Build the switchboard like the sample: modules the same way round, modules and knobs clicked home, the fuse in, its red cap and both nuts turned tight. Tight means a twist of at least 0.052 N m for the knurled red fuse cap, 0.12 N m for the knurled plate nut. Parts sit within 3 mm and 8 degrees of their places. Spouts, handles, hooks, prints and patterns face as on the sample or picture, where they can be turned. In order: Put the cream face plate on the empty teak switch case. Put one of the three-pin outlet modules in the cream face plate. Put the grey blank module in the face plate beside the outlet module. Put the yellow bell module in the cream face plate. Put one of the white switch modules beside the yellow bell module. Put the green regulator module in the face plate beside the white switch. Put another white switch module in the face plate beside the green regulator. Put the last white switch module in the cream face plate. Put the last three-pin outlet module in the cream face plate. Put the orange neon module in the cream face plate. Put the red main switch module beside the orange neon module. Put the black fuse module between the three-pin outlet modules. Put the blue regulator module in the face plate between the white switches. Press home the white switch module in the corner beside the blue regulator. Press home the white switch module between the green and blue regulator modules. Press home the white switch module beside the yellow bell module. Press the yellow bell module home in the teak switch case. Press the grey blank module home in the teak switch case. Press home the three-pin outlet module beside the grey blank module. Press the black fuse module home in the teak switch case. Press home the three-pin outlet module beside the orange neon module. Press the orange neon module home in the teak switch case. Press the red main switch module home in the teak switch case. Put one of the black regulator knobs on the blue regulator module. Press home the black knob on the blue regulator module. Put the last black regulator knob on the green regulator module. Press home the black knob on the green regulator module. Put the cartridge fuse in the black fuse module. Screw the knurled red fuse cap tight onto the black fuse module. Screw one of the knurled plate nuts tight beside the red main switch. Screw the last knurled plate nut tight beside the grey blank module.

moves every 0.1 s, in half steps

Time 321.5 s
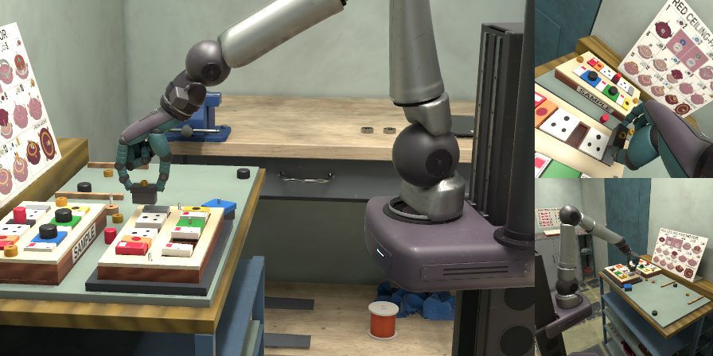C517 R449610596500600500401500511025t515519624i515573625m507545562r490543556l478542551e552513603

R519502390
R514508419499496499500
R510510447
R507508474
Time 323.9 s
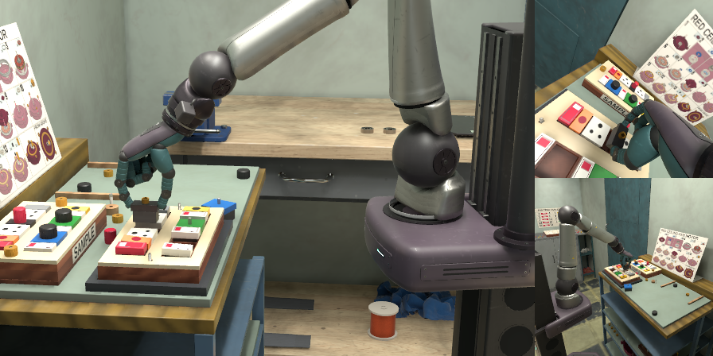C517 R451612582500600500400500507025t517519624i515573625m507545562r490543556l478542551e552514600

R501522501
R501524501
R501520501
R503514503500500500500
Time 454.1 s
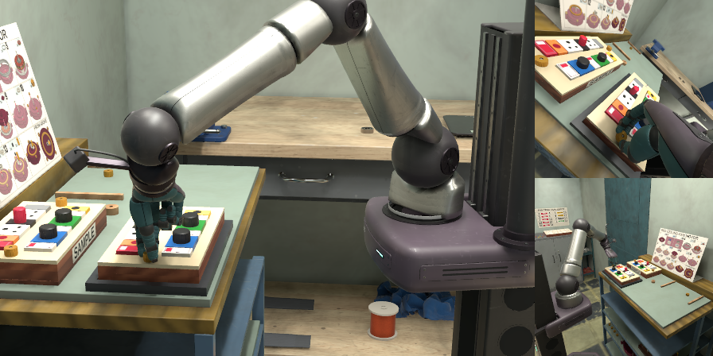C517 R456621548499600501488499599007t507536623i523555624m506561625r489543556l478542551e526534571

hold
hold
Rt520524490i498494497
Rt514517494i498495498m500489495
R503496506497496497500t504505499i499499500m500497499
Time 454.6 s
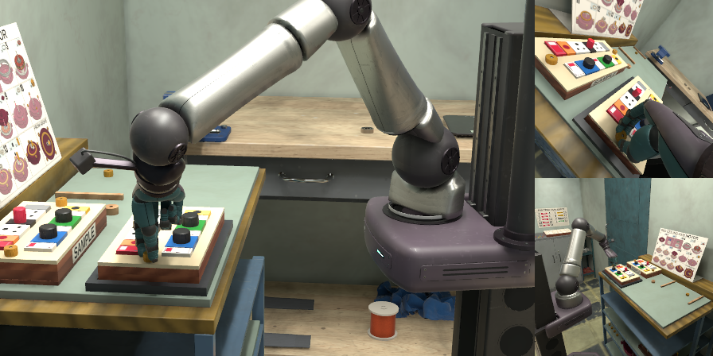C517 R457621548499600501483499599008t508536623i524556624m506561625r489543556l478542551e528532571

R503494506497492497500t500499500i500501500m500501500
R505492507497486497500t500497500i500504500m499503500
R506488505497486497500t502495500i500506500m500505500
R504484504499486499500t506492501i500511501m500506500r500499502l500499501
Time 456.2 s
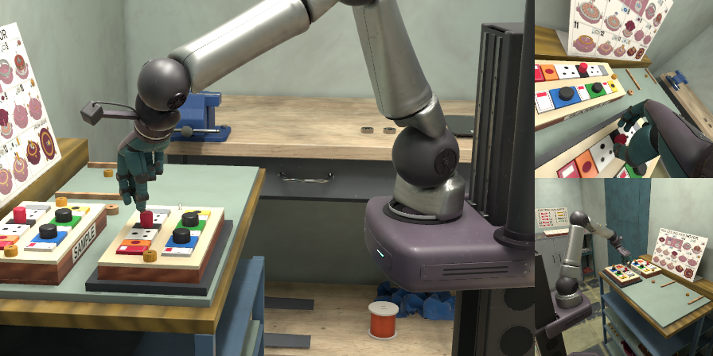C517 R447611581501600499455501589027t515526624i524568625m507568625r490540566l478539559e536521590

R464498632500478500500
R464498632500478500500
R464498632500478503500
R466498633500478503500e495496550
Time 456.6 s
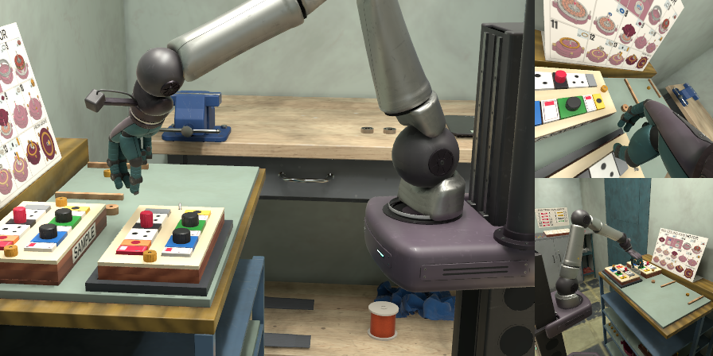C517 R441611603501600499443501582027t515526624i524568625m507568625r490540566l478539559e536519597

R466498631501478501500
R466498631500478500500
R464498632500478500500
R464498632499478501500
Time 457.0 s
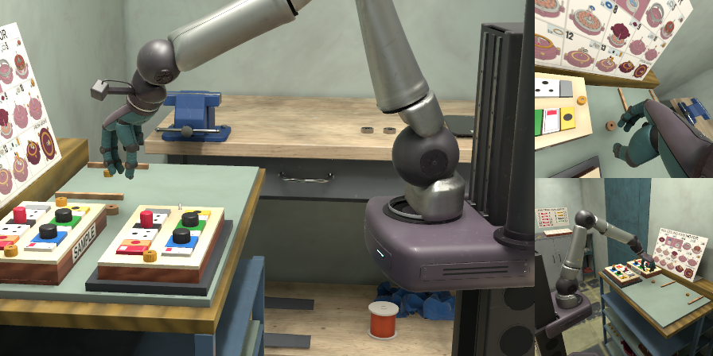C517 R434611625501600499433501574027t515526624i524568625m507568625r490540566l478539559e534519606

R464498632500478503500
R464498632500478503500
R466498631501478501500
R466498631501478501500
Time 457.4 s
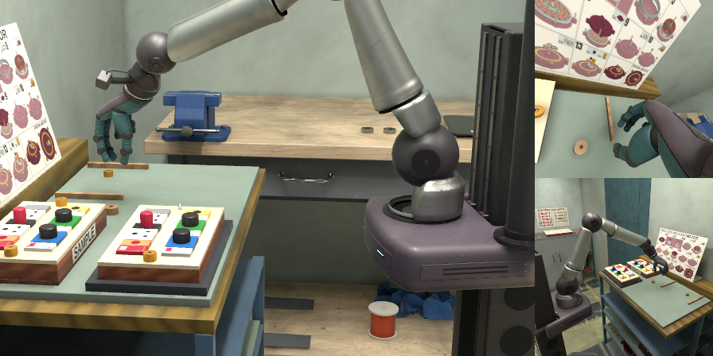C517 R428611648501600499424501565027t515526624i524568625m507568625r490540566l478539559e530522616

R466498631501478501500
R464500632500478500500
R464502632500478500500
R464510629499478501500e474556609
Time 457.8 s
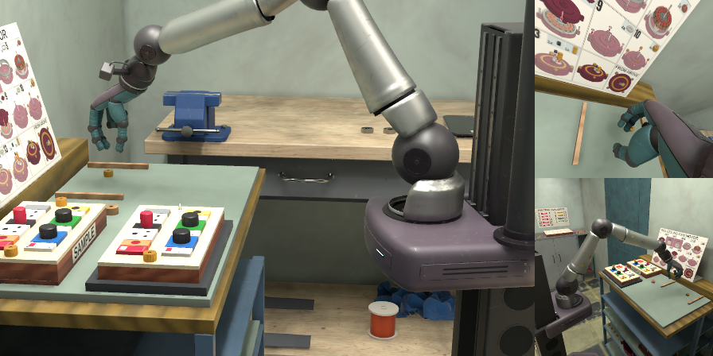C517 R421611670501600500416501554027t515526624i524568625m507568625r490540566l478539559e524528631

R467522623500478503500e476564607
R473540608500482503500
R479556586501486501500
R486562555501490501500
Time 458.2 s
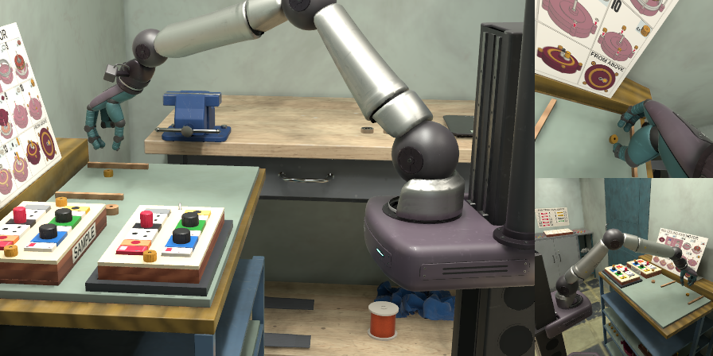C517 R416617689501600499411501545027t515526624i524568625m507568625r490540566l478539559e520539648

R493560529
R499546510
R503532503
hold
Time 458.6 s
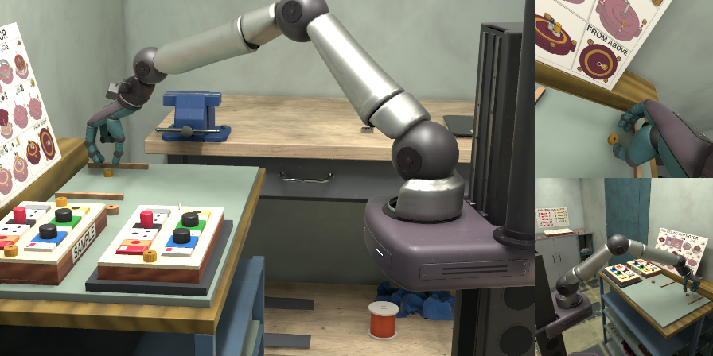C517 R415626693501600500409501542027t515526624i524568625m507568625r490540566l478539559e518544652

R501506499500500500500
hold
hold
hold
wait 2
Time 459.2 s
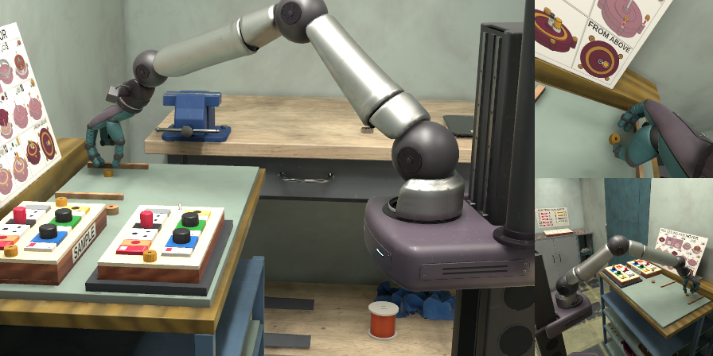C517 R414627693501600500409501542027t515526624i524568625m507568625r490540566l478539559e517544652

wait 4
R504496496
hold
hold
hold
R501500499
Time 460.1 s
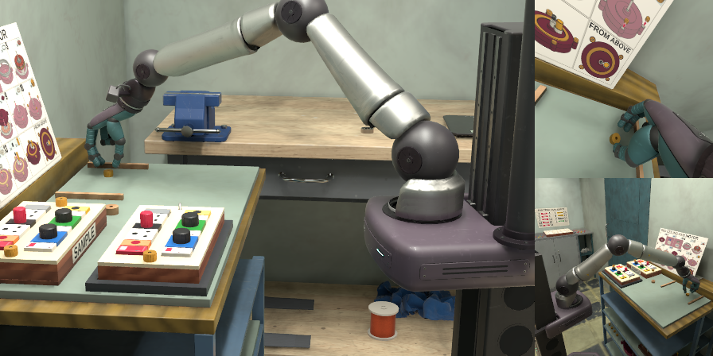C517 R415626693501600500409501542027t515526624i524568625m507568625r490540566l478539559e518544652

R503506497
R503512497
R504518498
R504522498t500505500i500496500m500495500
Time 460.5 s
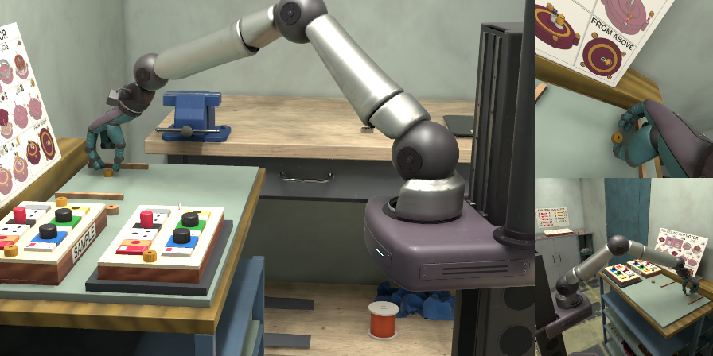C517 R415629693501600500409501542027t515526624i524568625m507568625r490540566l478539559e517544652

R504518498
R503512497i500496500m500495500
R501502499500500503500t500504500i500495500m500494500
Rm500495500
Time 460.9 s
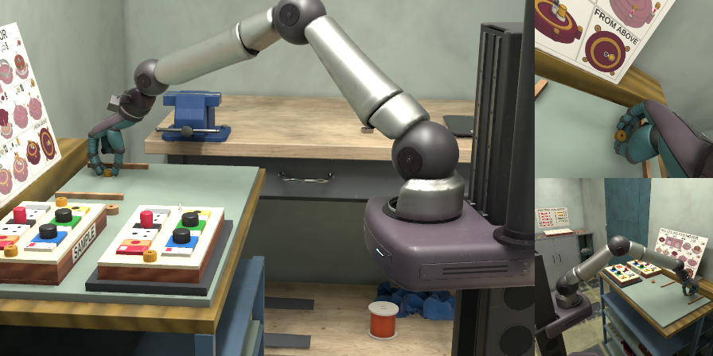C517 R415631693500600500409500542016t515531624i524562625m507561626r490540566l478539559e517545652

Rt500504500i500495500m500494500
Rt500499500i500495500m500500499
Ri500495500
Rt501504499i500499500m500496499
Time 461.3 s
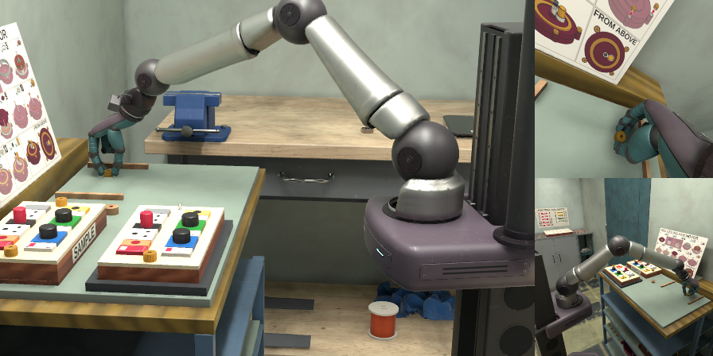C517 R415631693500600500409500542015t514529625i524558626m507560625r490540566l478539559e517545652

R507492493500498500500t501512497i499498499m499493498r500500498l501500499
R512482481500494500500t501513497r500500497l501500497
R522462461500484500500t501513496i499496498m499493497
R536440436500474500500i499495498r500500497l501500497
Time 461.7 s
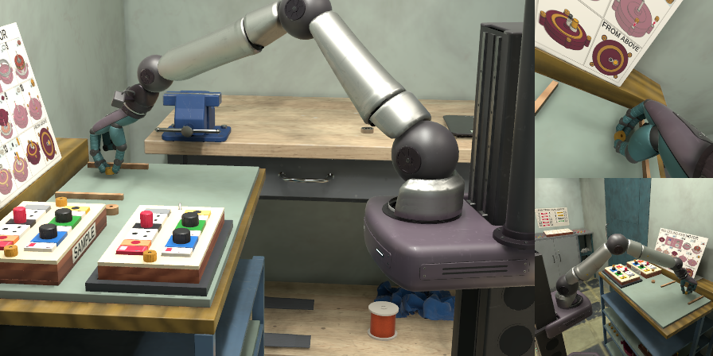C517 R417627689500600500407500537012t515532624i524559625m506559626r490540563l479539557e519543652

R550424415500466500500r500500497
R559422399500460500500t501512497m500492497l501500498
R564438391500456500500t501514496i499494498m500491496r500500497l500500498
R566458382500452500500t501516496i499493498l500500498
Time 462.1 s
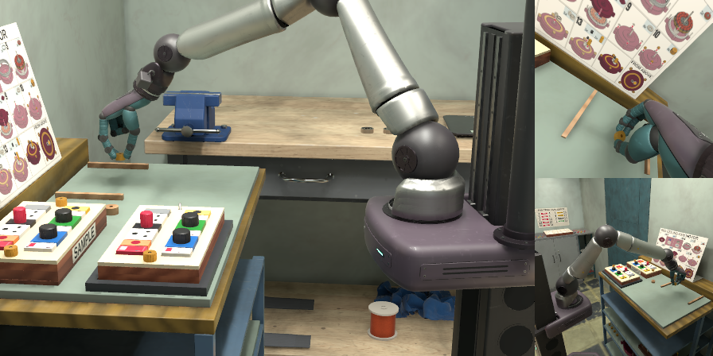C517 R426616672500600500401500515012t515532624i524558625m506559626r490540560l479539554e532532650

R569478379499450499500t501517495m500490496r500501497l500500498
R572490376499448499500l500501498e568476508
R572496376499448499500m499490495r500501498e563484511
R572498376500448500500
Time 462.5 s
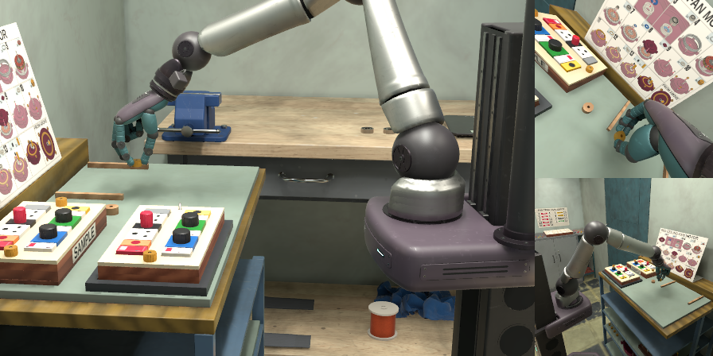C517 R438614651500600500401500485011t515532625i524558625m506559626r490541557l478540552e544526650

R570498375499448499500
R570500375499448499500t500516495r500501499l500501499
R570500375499448499500
R572500376497448500500
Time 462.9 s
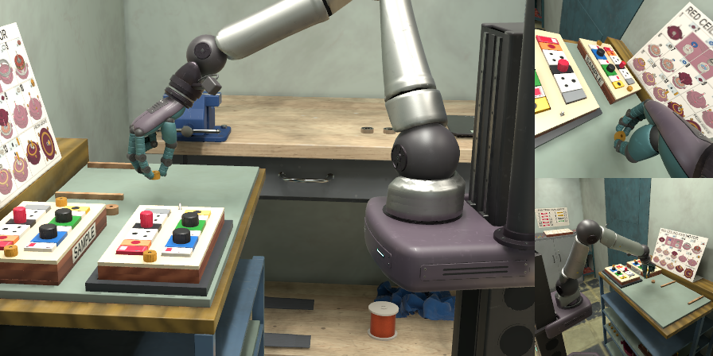C517 R450614630500600500410500456011t515532625i524558625m506559626r490541556l478541551e552524650

R572500379497450500500r500502499
R568500386497452500500
R555504404499460499500
R540510429500470500500
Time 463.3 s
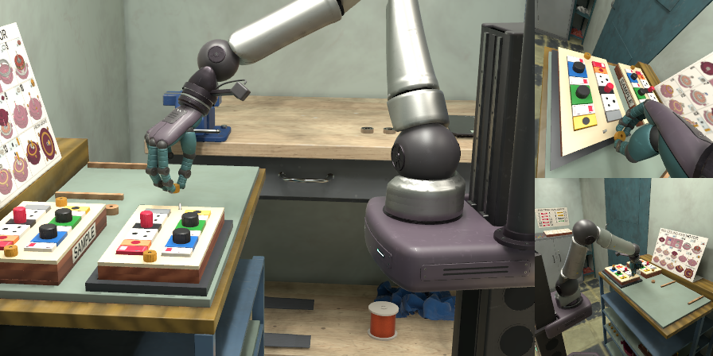C517 R460614612500600500425500434011t515532625i524558625m506559626r490543556l478541551e556524651

R526512456500482500500
Rt499511497i499496499m500492497
hold
R501500499499498499500
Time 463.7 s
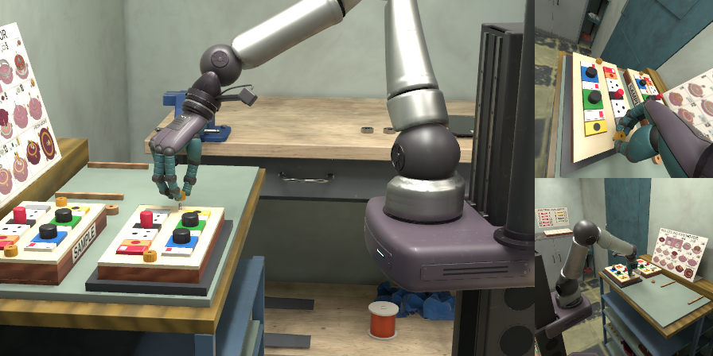C517 R463616608500600500429500430012t514532625i524558626m506559626r490543556l478541551e555524651

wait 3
R503498500
hold
hold
R503502500501500501500
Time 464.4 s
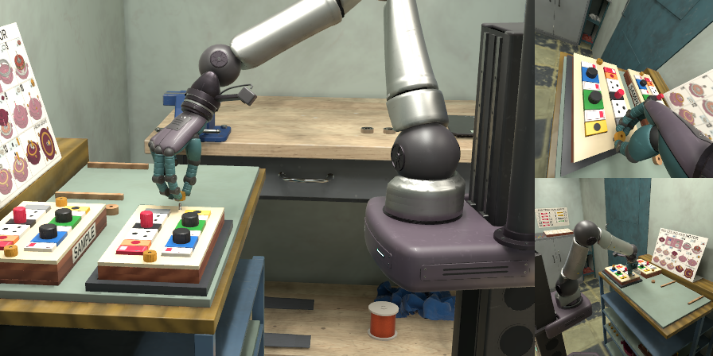C517 R463616608501600499429500429012t514532625i524558626m506559626r490543556l478541551e555525652

R501506499
R501510499
R501510499
R503510500
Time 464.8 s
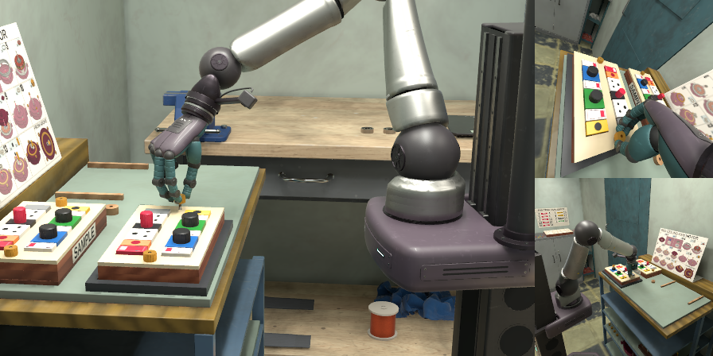C517 R463617607500600500429500429012t514532625i524558626m506559626r490543556l478541551e554525652

R503510500t501512496i499497498m499491495
R503508500
R503508500
hold
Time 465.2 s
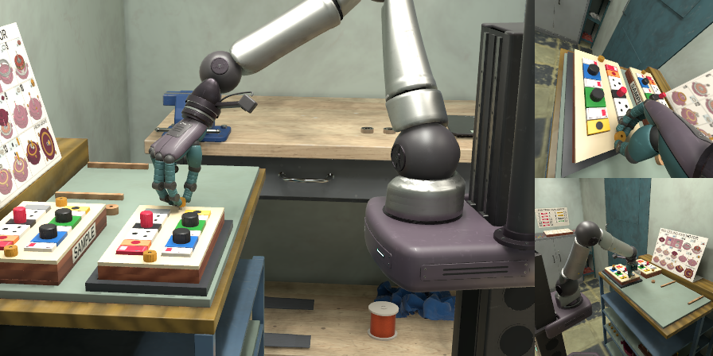C517 R463619607500600500429500429012t515531624i523558625m506558625r490543556l478541551e554525653

hold
hold
hold
R500502500
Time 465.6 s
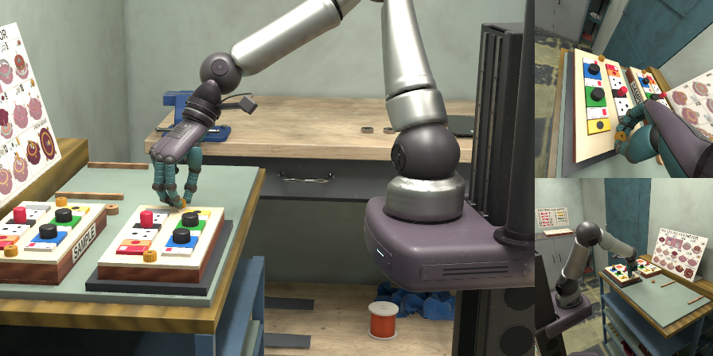C517 R463619607500600500429500429012t515531624i523558625m506558625r490543556l478541551e554525653

R500504500499504501500
R500504500499516501500
R503502500500536500500
R503500500501562501500
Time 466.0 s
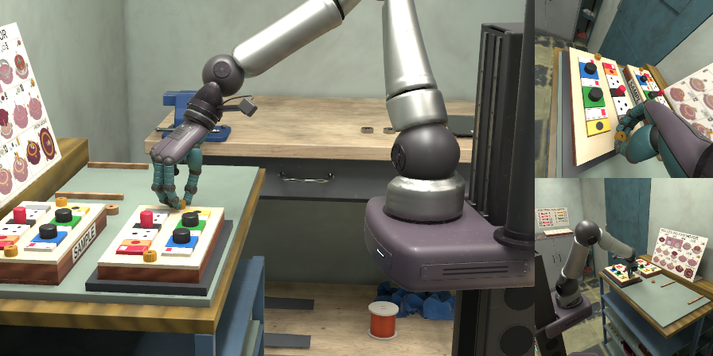C517 R462620607500600499423500436012t515531624i523558625m506558625r490543556l478541551e554524650

R501502499503582500500
R503500500501584501500t500514496i499496499m500491496e519446350
R503498500500574500500t500515496m500490496
R501500501499564501500t501517495i499495499e510478399
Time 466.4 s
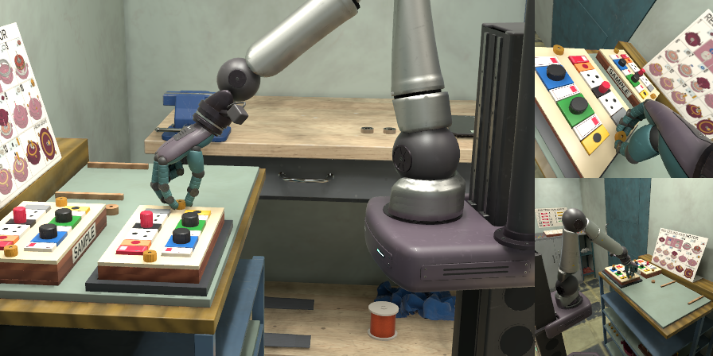C517 R462620607500600501403500476011t514532624i523558625m506559625r490543556l478541551e557514627

R501500501499558501500t501518495m499488495
R503500500500556500500e504492433
R503498500500556500500
R501500501501556501500
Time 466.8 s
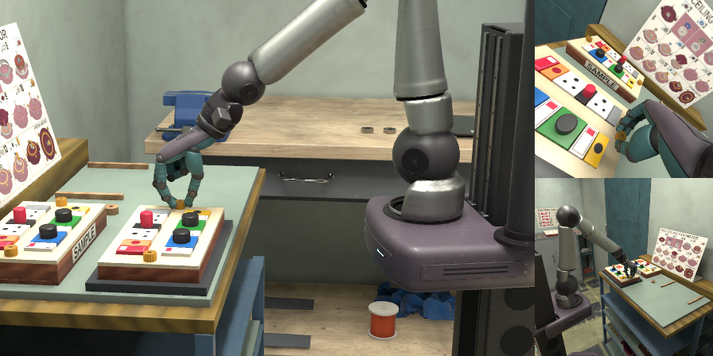C517 R462620607500600500400500510011t514533624i523558625m505559626r490543556l478541551e558513614

R501500501501560501500
R501500501503574500500
R501500501503584500500
R501500501503582500500t502516495i499493498m500487494
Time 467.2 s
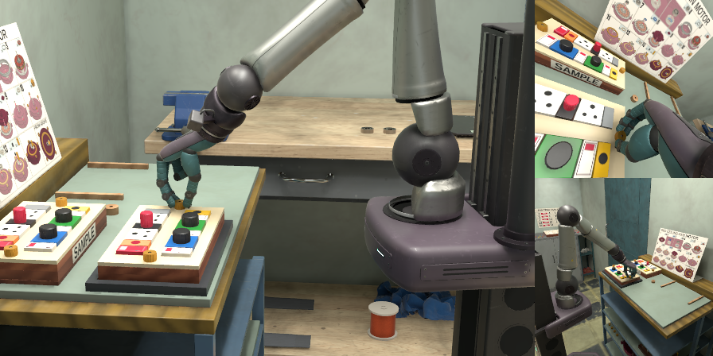C517 R462620607500600500412500548011t514533624i523558625m505559626r490543556l478541551e556513610

R501498501501566501500t501511497i499495499m500491496
R501498501500544500500t500503499i500499499m500497499
R501494501501524501500t500499500i500502500m500501500
R496492502507506507500t500497500i500504500m500503500
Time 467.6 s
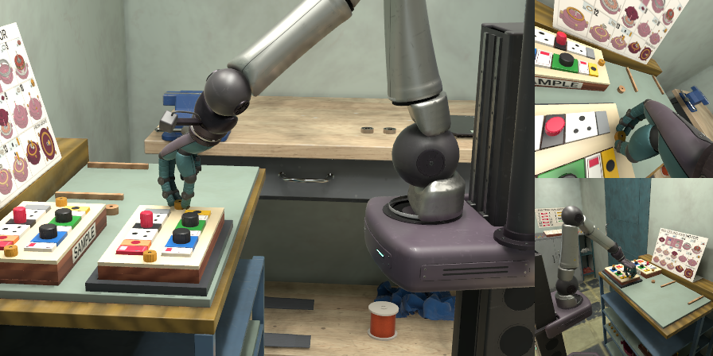C517 R462620607500600500431500573013t514531625i524559625m506560626r490543556l478541551e551514608

R487488502513492512500t500495500i500506500m500506500
R478492504512486511500t501494499i500507500m500508499r500499502l501498503
R473496506507482507500t502495499m500505499r500498506l501498505
R472498510503482503500r500498505l500499504
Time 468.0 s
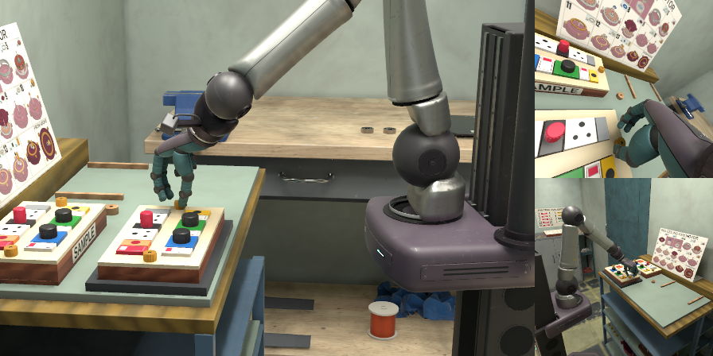C517 R459619608494600506427491568029t514523624i523566625m506568625r490542558l479540553e550514608

R475498515500482500500t502501500m501500500r500497504l500499502
R483500519500482500500t501504500r500498503l500500502
R491500525500484500500t500506499r500499503
R503502527500484500500t499506499
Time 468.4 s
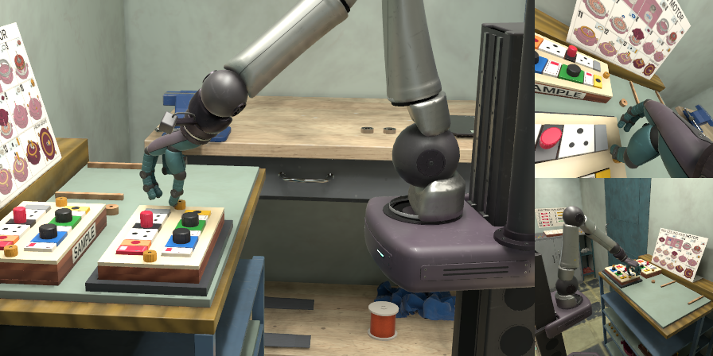C517 R455618610493600505421491560030t519523624i523567625m507568625r490539563l478539557e550514609

R513502525500482500500t496505499r500500502l500500502
R522500520500482500500t494503500r500500502
R527500511500482500500t493500501r500501501
R527500500500482500500t495497501r500501501l501500502
